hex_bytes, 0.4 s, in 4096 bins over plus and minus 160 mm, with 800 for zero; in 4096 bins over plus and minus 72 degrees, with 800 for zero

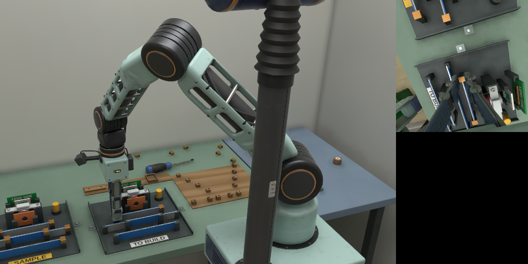R -202 754 1079, 1 100 -1, -37 1 93, 15. Base. Camera 803, 1 43 90, 100 -3 0

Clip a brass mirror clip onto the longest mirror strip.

8007FE7E07FE8037FFC8E800800800
